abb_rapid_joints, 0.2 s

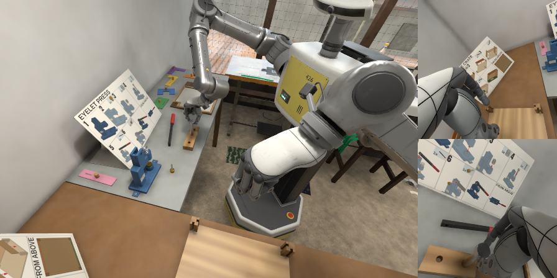R joints 105 46 -110 116 -110 82 -40, 527 -165 119, 0 0 -100, 69 -72 0, 11, tips 15 32 134, 18 70 135, 7 48 70, -11 45 62. L joints 45 86 -11 127 82 -91 50, 547 392 388, 0 0 -100, -100 0 0, 22, tips 14 -24 134, 16 -78 135, 7 -47 80, -11 -43 72. Torso joints 696. Base. Camera 720 559 712, -27 -67 -69, -95 31 7
T_ROB_R: MoveAbsJ [105.0,45.8,-110.5,116.2,-109.6,82.2,-39.5], vmax, fine, tool0;
T_ROB_R: g_MoveTo 10.9;
T_ROB_R: Set_thumb [15.5,31.5,133.9];
T_ROB_R: Set_index [17.6,69.7,135.3];
T_ROB_R: Set_middle [7.3,47.5,70.5];
T_ROB_R: Set_ring [-10.8,44.9,61.8];
T_ROB_L: MoveAbsJ [45.2,86.2,-10.6,127.3,82.0,-91.3,50.4], vmax, fine, tool0;
T_ROB_L: g_MoveTo 22.0;
T_ROB_L: Set_thumb [14.2,-23.9,134.2];
T_ROB_L: Set_index [16.1,-77.6,135.1];
T_ROB_L: Set_middle [6.9,-46.5,79.9];
T_ROB_L: Set_ring [-10.7,-43.4,71.5];
Set_torso [696.1];
Set_base [0.0,0.0,0.0];

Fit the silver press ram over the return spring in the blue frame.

T_ROB_R: MoveAbsJ [108.6,48.5,-108.8,116.8,-105.8,83.5,-43.1], vmax, fine, tool0;
T_ROB_R: g_MoveTo 0.0;
T_ROB_R: Set_thumb [16.5,51.5,127.8];
T_ROB_R: Set_index [20.1,49.6,128.2];
T_ROB_R: Set_middle [7.2,48.0,68.4];
T_ROB_R: Set_ring [-10.8,45.4,60.7];
T_ROB_L: MoveAbsJ [45.1,86.3,-10.5,127.3,82.0,-91.2,50.4], vmax, fine, tool0;
T_ROB_L: g_MoveTo 22.5;
T_ROB_L: Set_thumb [14.4,-23.7,134.7];
T_ROB_L: Set_index [15.5,-77.4,135.4];
T_ROB_L: Set_middle [6.8,-46.7,79.6];
T_ROB_L: Set_ring [-10.7,-43.4,71.6];
